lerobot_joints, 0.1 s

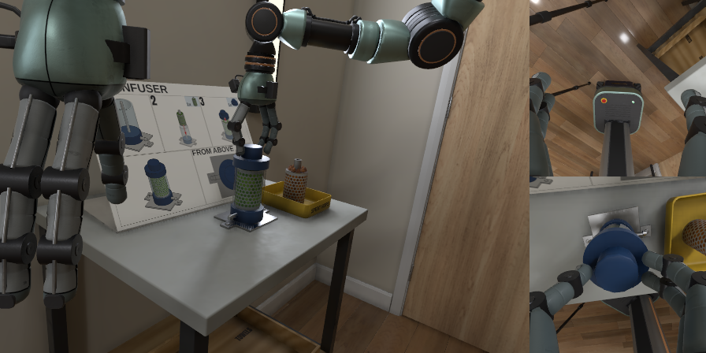R joints 9 30 83 30 -93 136, 460 -435 160, 0 0 -100, -76 -65 0, 50, tips 0 -35 145, 12 32 146, -12 32 146. L joints 57 -19 17 -11 -75 109, 622 30 188, 0 0 -100, 0 -100 0, 126, tips 0 75 145, 12 -74 147, -12 -74 147. Torso joints 925. Base. Camera 534 277 297, -14 -95 -27, -99 12 9
{"right_j1.pos": 8.8, "right_j2.pos": 30.3, "right_j3.pos": 83.4, "right_j4.pos": 29.7, "right_j5.pos": -93.0, "right_j6.pos": 136.2, "right_grip.pos": 40, "right_thumb_x.pos": 0.0, "right_thumb_y.pos": -34.9, "right_thumb_z.pos": 145.5, "right_index_x.pos": 11.5, "right_index_y.pos": 32.2, "right_index_z.pos": 146.1, "right_middle_x.pos": -11.5, "right_middle_y.pos": 32.3, "right_middle_z.pos": 146.2, "left_j1.pos": 56.6, "left_j2.pos": -19.1, "left_j3.pos": 16.9, "left_j4.pos": -10.8, "left_j5.pos": -75.3, "left_j6.pos": 108.9, "left_grip.pos": 100, "left_thumb_x.pos": 0.0, "left_thumb_y.pos": 75.1, "left_thumb_z.pos": 145.4, "left_index_x.pos": 11.5, "left_index_y.pos": -74.1, "left_index_z.pos": 146.5, "left_middle_x.pos": -11.5, "left_middle_y.pos": -74.1, "left_middle_z.pos": 146.5, "t1.pos": 924.8, "forward.pos": 0.0, "left.pos": 0.0, "turn_left.pos": 0.0}

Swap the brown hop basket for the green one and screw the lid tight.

{"right_j1.pos": 8.8, "right_j2.pos": 30.3, "right_j3.pos": 83.5, "right_j4.pos": 29.8, "right_j5.pos": -93.0, "right_j6.pos": 107.2, "right_grip.pos": 41, "right_thumb_x.pos": 0.0, "right_thumb_y.pos": -35.8, "right_thumb_z.pos": 145.5, "right_index_x.pos": 11.5, "right_index_y.pos": 33.5, "right_index_z.pos": 146.1, "right_middle_x.pos": -11.5, "right_middle_y.pos": 33.4, "right_middle_z.pos": 146.2, "left_j1.pos": 56.7, "left_j2.pos": -19.1, "left_j3.pos": 16.9, "left_j4.pos": -10.8, "left_j5.pos": -75.2, "left_j6.pos": 108.9, "left_grip.pos": 100, "left_thumb_x.pos": 0.0, "left_thumb_y.pos": 75.2, "left_thumb_z.pos": 145.4, "left_index_x.pos": 11.5, "left_index_y.pos": -74.1, "left_index_z.pos": 146.5, "left_middle_x.pos": -11.5, "left_middle_y.pos": -74.1, "left_middle_z.pos": 146.5, "t1.pos": 924.8, "forward.pos": 0.1, "left.pos": 0.0, "turn_left.pos": 0.0}
